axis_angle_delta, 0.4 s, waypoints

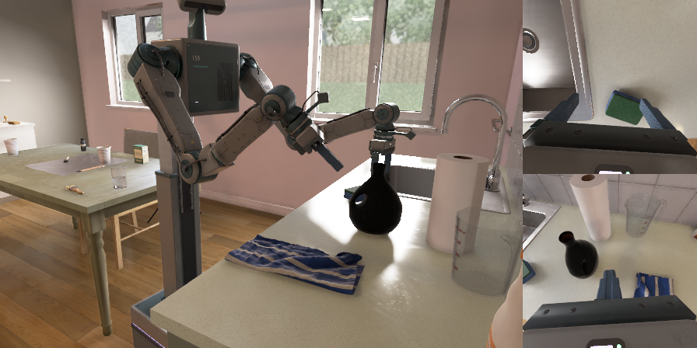R 771 -193 208, 61 35 -71, 50 -87 0, 0. L 725 241 92, 0 0 -100, 0 -100 0, 110. Camera 1148 -955 409, -61 75 -26, 78 63 1

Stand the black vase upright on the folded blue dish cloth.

right position: 0.0 6.3 1.6; rotation: 0.47 -0.69 0.55 10.8; gripper: 4.0
left position: 0.0 -0.1 0.1; rotation: 0.45 -0.89 0.05 0.1
